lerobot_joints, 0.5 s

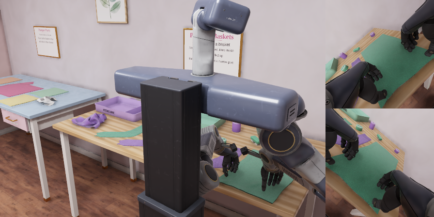R joints 61 45 -114 118 11 -72 61, 390 -84 55, -2 7 -100, 99 17 0, 34, tips 15 22 125, 21 71 125, 4 71 125, -12 72 122, -27 74 109. L joints -102 49 115 118 -17 -64 -39, 389 77 56, -1 -7 -100, -99 17 0, 34, tips 15 -22 125, 21 -71 125, 4 -71 125, -12 -72 122, -27 -74 109. Torso joints 609. Base. Camera -668 -458 751, 71 62 -32, 65 -76 -2
{"right_j1.pos": 60.5, "right_j2.pos": 44.6, "right_j3.pos": -114.1, "right_j4.pos": 118.1, "right_j5.pos": 10.8, "right_j6.pos": -71.6, "right_j7.pos": 60.6, "right_grip.pos": 35, "right_thumb_x.pos": 15.1, "right_thumb_y.pos": 22.2, "right_thumb_z.pos": 124.6, "right_index_x.pos": 21.0, "right_index_y.pos": 71.4, "right_index_z.pos": 125.4, "right_middle_x.pos": 4.0, "right_middle_y.pos": 71.0, "right_middle_z.pos": 125.2, "right_ring_x.pos": -12.4, "right_ring_y.pos": 72.1, "right_ring_z.pos": 121.7, "right_little_x.pos": -27.4, "right_little_y.pos": 74.2, "right_little_z.pos": 109.5, "left_j1.pos": -102.2, "left_j2.pos": 48.6, "left_j3.pos": 115.1, "left_j4.pos": 118.1, "left_j5.pos": -17.2, "left_j6.pos": -63.7, "left_j7.pos": -38.6, "left_grip.pos": 36, "left_thumb_x.pos": 15.0, "left_thumb_y.pos": -22.2, "left_thumb_z.pos": 124.7, "left_index_x.pos": 21.0, "left_index_y.pos": -71.4, "left_index_z.pos": 125.1, "left_middle_x.pos": 3.9, "left_middle_y.pos": -71.5, "left_middle_z.pos": 125.2, "left_ring_x.pos": -12.4, "left_ring_y.pos": -72.0, "left_ring_z.pos": 121.7, "left_little_x.pos": -27.5, "left_little_y.pos": -74.1, "left_little_z.pos": 109.5, "t1.pos": 608.8, "forward.pos": 0.0, "left.pos": 0.0, "turn_left.pos": 0.0}

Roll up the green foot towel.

{"right_j1.pos": 61.9, "right_j2.pos": 43.9, "right_j3.pos": -116.6, "right_j4.pos": 116.9, "right_j5.pos": 8.5, "right_j6.pos": -69.6, "right_j7.pos": 61.8, "right_grip.pos": 36, "right_thumb_x.pos": 15.3, "right_thumb_y.pos": 21.8, "right_thumb_z.pos": 124.8, "right_index_x.pos": 21.0, "right_index_y.pos": 71.5, "right_index_z.pos": 125.1, "right_middle_x.pos": 4.1, "right_middle_y.pos": 71.2, "right_middle_z.pos": 125.2, "right_ring_x.pos": -12.5, "right_ring_y.pos": 72.1, "right_ring_z.pos": 121.8, "right_little_x.pos": -27.4, "right_little_y.pos": 74.0, "right_little_z.pos": 109.5, "left_j1.pos": -101.6, "left_j2.pos": 49.3, "left_j3.pos": 117.1, "left_j4.pos": 116.8, "left_j5.pos": -15.7, "left_j6.pos": -62.1, "left_j7.pos": -41.4, "left_grip.pos": 36, "left_thumb_x.pos": 15.1, "left_thumb_y.pos": -22.0, "left_thumb_z.pos": 124.8, "left_index_x.pos": 20.9, "left_index_y.pos": -71.8, "left_index_z.pos": 125.4, "left_middle_x.pos": 4.0, "left_middle_y.pos": -71.7, "left_middle_z.pos": 125.5, "left_ring_x.pos": -12.4, "left_ring_y.pos": -72.0, "left_ring_z.pos": 121.7, "left_little_x.pos": -27.4, "left_little_y.pos": -74.0, "left_little_z.pos": 109.5, "t1.pos": 608.7, "forward.pos": 0.0, "left.pos": -0.2, "turn_left.pos": 0.0}
